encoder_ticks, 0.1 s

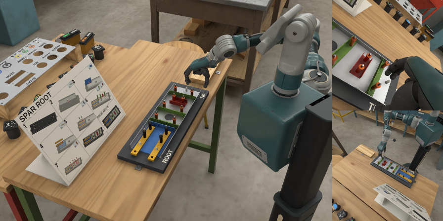R joints 99 50 -102 117 67 -54 45, 520 -69 105, -1 0 -100, 86 51 -1, 61, tips 15 12 125, 23 88 125, 7 87 125, -10 40 66, -22 39 59. Torso joints 691. Base. Camera -437 768 1013, 63 -44 -64, -58 -82 0
3174,2622,882,3383,2814,1433,2561,61,15,12,125,23,88,125,7,87,125,-10,40,66,-22,39,59,691,0,0,2048

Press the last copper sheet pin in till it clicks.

3212,2659,905,3390,2886,1406,2505,57,15,11,125,23,83,125,6,83,125,-10,40,66,-22,39,59,691,0,0,2048
